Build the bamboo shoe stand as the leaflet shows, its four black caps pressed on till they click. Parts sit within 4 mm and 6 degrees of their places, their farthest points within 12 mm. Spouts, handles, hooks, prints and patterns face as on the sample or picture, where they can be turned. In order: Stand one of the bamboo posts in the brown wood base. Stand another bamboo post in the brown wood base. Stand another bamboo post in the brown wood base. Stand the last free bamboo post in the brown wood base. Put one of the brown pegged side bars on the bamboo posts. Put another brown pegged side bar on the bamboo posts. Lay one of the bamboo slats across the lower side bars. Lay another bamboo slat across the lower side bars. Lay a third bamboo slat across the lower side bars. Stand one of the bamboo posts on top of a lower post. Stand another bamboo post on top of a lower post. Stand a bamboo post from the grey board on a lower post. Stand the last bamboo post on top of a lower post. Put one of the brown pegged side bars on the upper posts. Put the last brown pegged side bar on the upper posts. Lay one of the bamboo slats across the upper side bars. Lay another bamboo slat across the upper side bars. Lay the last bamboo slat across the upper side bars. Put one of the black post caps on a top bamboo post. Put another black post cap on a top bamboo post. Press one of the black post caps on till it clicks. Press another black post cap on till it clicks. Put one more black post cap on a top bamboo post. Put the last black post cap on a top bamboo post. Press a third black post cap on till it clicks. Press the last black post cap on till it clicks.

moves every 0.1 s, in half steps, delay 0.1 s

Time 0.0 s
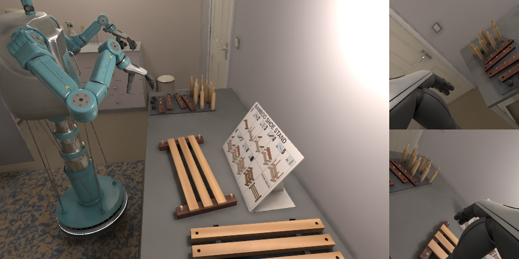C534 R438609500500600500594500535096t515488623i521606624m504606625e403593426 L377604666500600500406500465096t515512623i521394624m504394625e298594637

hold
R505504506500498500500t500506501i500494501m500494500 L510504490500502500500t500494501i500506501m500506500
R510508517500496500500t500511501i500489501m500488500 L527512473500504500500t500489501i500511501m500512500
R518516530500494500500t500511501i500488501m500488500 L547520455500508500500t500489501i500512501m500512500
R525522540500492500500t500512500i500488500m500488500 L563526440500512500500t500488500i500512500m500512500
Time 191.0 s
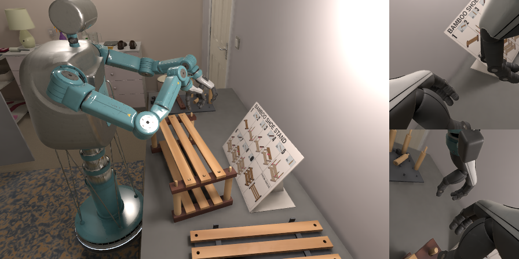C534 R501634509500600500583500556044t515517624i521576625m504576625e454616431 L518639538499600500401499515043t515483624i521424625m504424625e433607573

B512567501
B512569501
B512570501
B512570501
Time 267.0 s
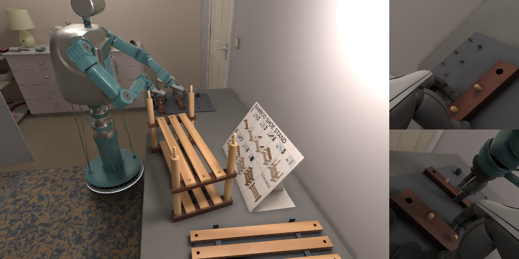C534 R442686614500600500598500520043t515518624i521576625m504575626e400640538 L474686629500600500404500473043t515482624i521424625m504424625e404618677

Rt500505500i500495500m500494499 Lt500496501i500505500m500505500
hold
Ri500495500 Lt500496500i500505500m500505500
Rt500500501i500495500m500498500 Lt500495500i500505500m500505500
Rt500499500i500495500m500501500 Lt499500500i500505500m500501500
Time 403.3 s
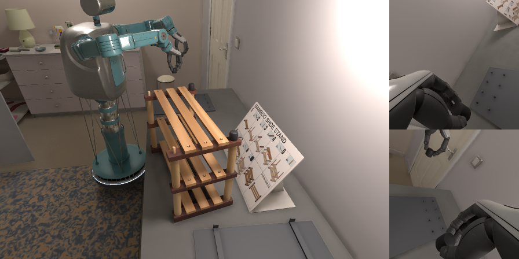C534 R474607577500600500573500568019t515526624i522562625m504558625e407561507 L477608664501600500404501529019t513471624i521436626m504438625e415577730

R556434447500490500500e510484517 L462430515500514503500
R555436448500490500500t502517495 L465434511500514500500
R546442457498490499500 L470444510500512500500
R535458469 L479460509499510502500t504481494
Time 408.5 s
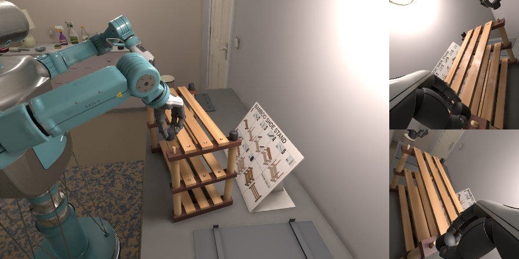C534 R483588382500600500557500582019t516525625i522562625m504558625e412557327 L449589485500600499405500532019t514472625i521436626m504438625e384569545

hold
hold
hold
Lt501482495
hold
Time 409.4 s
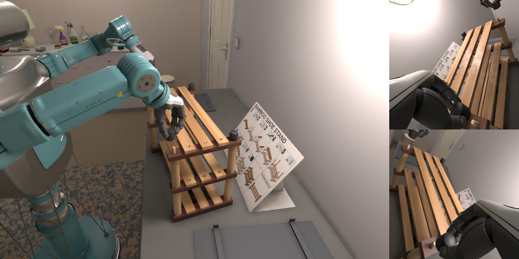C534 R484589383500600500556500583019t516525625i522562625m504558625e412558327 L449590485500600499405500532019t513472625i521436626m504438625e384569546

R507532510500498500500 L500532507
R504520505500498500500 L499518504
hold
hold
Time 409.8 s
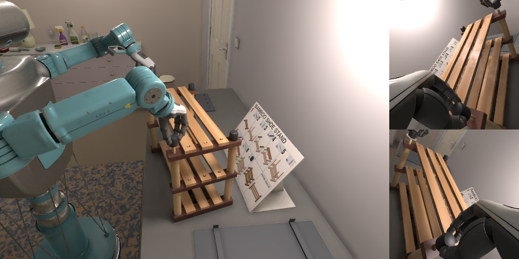C534 R485596385500600500555500583019t516525625i522562625m504558625e414561328 L449596487500600500405501531019t513472625i521436626m504438625e382572548

hold
R500504500 L498506499
R499508502 L498510499
R500510500 L499512502
R500510500 L500510500
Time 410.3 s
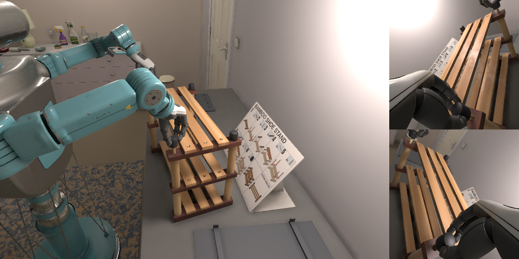C534 R485597385500600500555500584019t516525625i522562625m504558625e414561328 L449598487501600500405501531019t513472625i521436626m504438625e381573548

R500510500 L500510500
R500510500 L500510500
R500508500 L500510500
R500508500 L500510500
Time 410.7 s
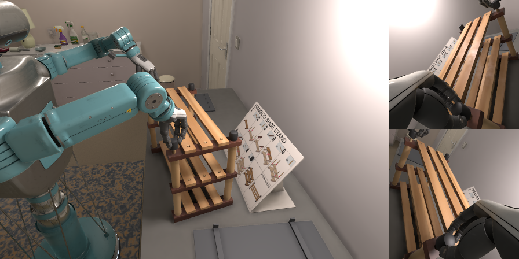C534 R485599385500600500555500584019t516525625i522562625m504558625e414562327 L449600487501600500405501531019t513472625i521436626m504438625e381574548

R500508500 L499510502
R500508500 L497508500
R498506499
hold
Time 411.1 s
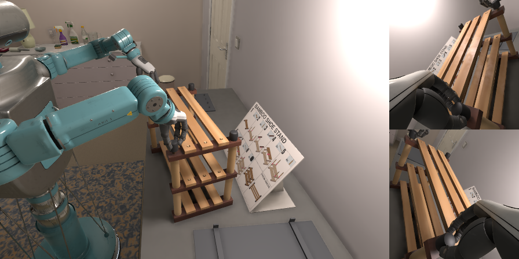C534 R485601385500600500555500584019t516525625i522562625m504558625e414563327 L449601487501600500405501531019t513472625i521436626m504438625e381574548

hold
hold
Lt503482495i499515495
hold
hold
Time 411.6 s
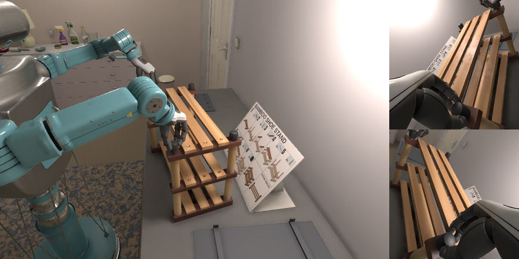C534 R485601385500600500555500584019t516526625i522562625m504558625e414563327 L449601487501600500405501531019t513471625i521436626m504438625e381574548

R499500502
hold
hold
L500500500
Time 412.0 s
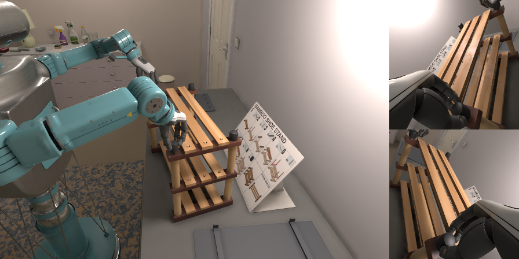C534 R485601385500600500555500583019t516526625i522562625m504558625e414563327 L449601487501600500405501531019t513472625i521436626m504438625e381574548

Rt500506499i499496499m500499500 Lt502491498i500508498m500502499
Rt501500500i500499500m500499500 Lt499500500i500500501m500500501
Rt500499500i500501500m500501500 Lt500501500i500499500m500499500
Rt500498500i500502500m500502500 Lt500502500i500499500m500498500
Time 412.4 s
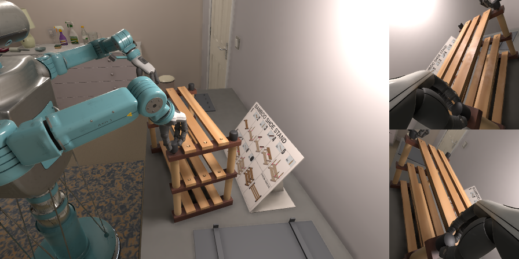C534 R485601385500600500555500584021t516524625i521563625m504558626e414563327 L449602487501600500405501531022t513473625i521435627m503437626e381574548

R500490500t500498500i500502500m500503500 L500492500t500502500i500498499m500498499
R500474500t500498500i500503500m500503500 L500476500t500502500i500498500m500497500
R498466499t500498500i500503500m500504500 L500464500t500502500i500497500m500497500
R496466495t500501500m500507500e493482500 L502466501t501501500i500498500
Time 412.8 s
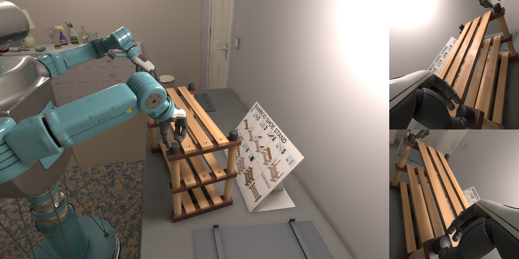C534 R485598385500600500555500584026t516522625i521565625m504561626e414562328 L449598487501600500405501531026t513475625i521433626m503434625e381574548

R495476494t500503500i500502500e496482499 L502476504i500499499
Lt501499499m501499500
L500496500i500501499
Lt501499500
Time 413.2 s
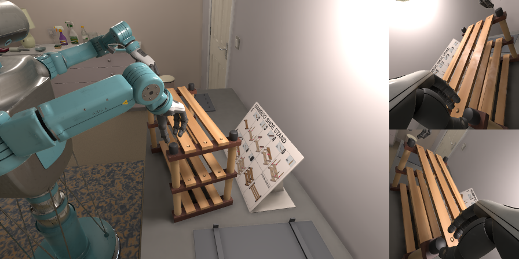C534 R484594384500600500555500584028t516524625i521568625m504568626e413559328 L449594487501600500405501531028t514475624i521431625m504433625e382571547

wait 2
Rt499505500i500497500m500496500 Lt501498500i500501500m500502500
Rt499507500i500495500m500494500 Lt500494500i500503500m500505500
Rt499507500i500495500m500494500
Rt500506500i500495500m500494500 Lt500495500i500503500m500505500
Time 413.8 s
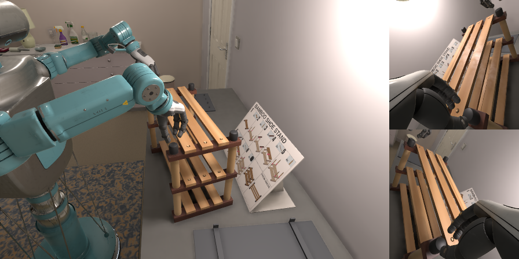C534 R484594384500600500555500584022t515528625i521566625m504565626e413559328 L449594487501600500405501531024t515473624i521433625m504434625e382571547

Rt500506500i500495500m500494500 Lt500495500i500503500m500505500
Rt500506500i500495500m500494500 Lt500495500i500503500m500505500
Rt500506499i500494500m500493499 Lt500495500i500503500m500505500
Rt500506499i500494500m500493499 Lt500495500i500503500m500505500
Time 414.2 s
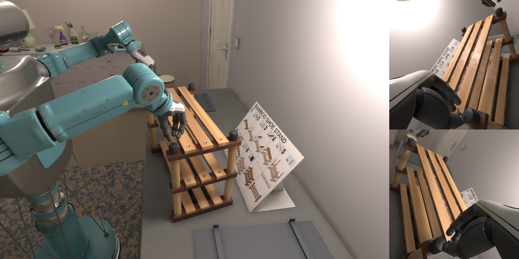C534 R484594384500600500555500584008t515535625i521560626m504558626e413559328 L449594487501600500405501531013t515466625i521437625m504440625e382571547

Rt500506500i500494500 Lt500495500i500503501m500505500
Rt500504500i500494500 Lt500495500i500504501m500505500
Rt500502499i499497499 Lt500495500i500504500m500505500
Rt501506497i499494497m500497499 Li500507500
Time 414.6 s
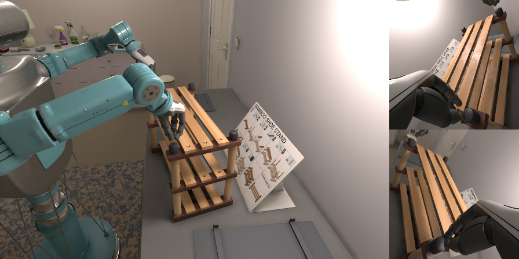C534 R484594384500600500555500584000t515541625i522553626m504551625e413559328 L449594487501600500405501531002t515461625i521440626m504446625e382571547

Rt501507497i499493497 Li500507500
Rt501505499i500498499m500499500 Li500506500
Lt500496498i500503498m500502499
Rt501505499 Lt500493498i499504498
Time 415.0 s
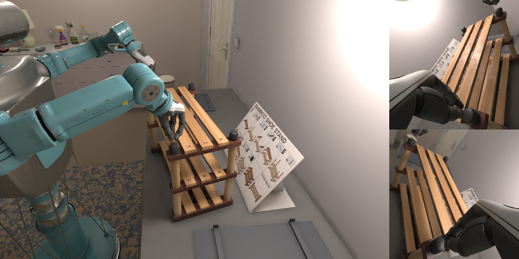C534 R484594384500600500555500584000t514540624i521549625m504549625e413559328 L449594487500600500405501531000t515458625i521447626m504449626e382571547

Rt501504499i500501500 Lt500495498i499502498
Lt500495499
hold
Li500503499
Ri501501500
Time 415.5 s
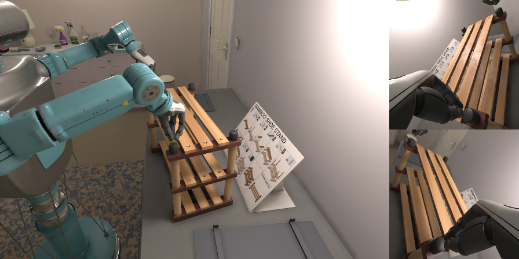C534 R484594384500600500555500584000t514540625i521549625m504549625e413559328 L449594487500600500405501531000t515456625i521446625m504450625e382571547

Rt501503499
hold
Rt500503499i500502500
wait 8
L500502500
R500504500 L502506501
R502508501 L502508501
R502512501 L500510500
R500512500 L500510500
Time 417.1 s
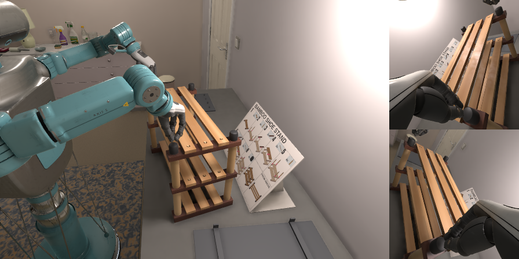C534 R484595385500600500555500584000t514540625i521549625m504549625e413560327 L449595487500600500405500531000t515456625i521446625m504450625e382572547

R498510499 L500510500
R501510498 L500510500
R501512498 L500512500
R500512500 L500512500
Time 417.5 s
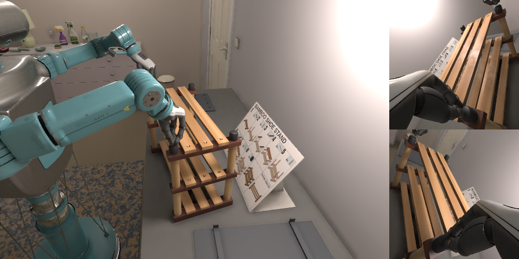C534 R484598384500600500555500584000t514540625i521549625m504549625e413561327 L449597487501600500405501531000t515456625i521446625m504450625e381573548

R500512500 L500510500
R500512500 L500510500
R500510500 L500512500
R500514500t501505498i500500499 L502516501t501493497i500505498m500503499
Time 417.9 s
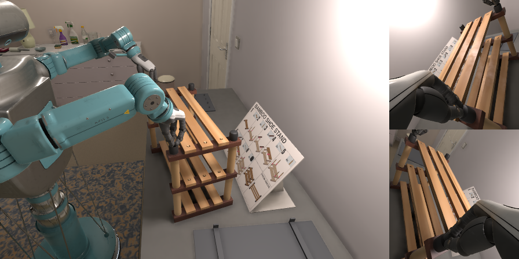C534 R484599384500600500555500583000t514540625i521549625m504549625e413562326 L449599487501600500405501531000t515456624i521446625m504449625e381574548

R503520500t501506498i500499499 L502520501t501492497i500506498
R503524500t501507498 L503524502
R501528498t501508498i500499499m501500500 L503528502
R501530498 L503532502
